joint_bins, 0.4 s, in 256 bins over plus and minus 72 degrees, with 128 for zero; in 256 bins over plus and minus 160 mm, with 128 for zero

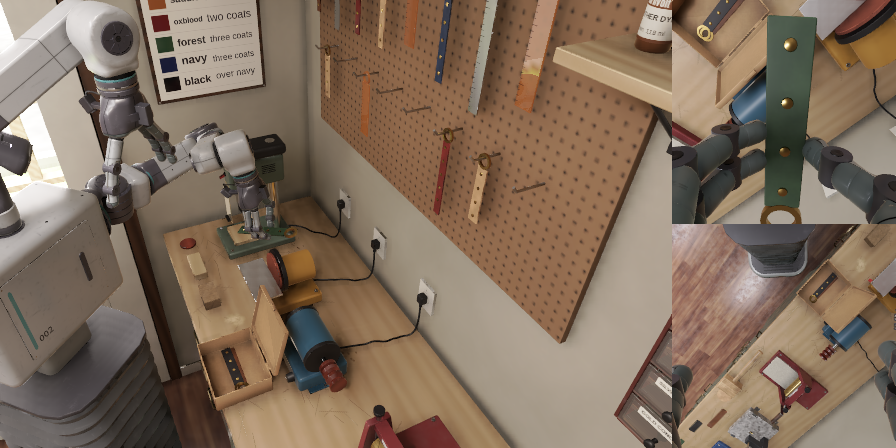R joints 160 1 -102 60 157 -115 -23, 338 38 775, 0 0 -100, 0 100 0, 126, tips 0 -75 146, 12 74 147, -12 74 147. L joints 80 81 -51 138 98 -108 -35, 392 358 442, 21 8 -97, 1 100 8, 24, tips 0 22 145, 12 -20 147, -12 -19 147. Torso joints 419. Camera 891 -556 1232, -26 76 -60, 94 33 1

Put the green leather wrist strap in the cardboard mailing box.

128 128 128 129 128 129 128 255 128 128 128 128 128 128 128 128 128 116 116 120 128 128 136 120 19 128 128 128 128 128 128 128 128 128 130
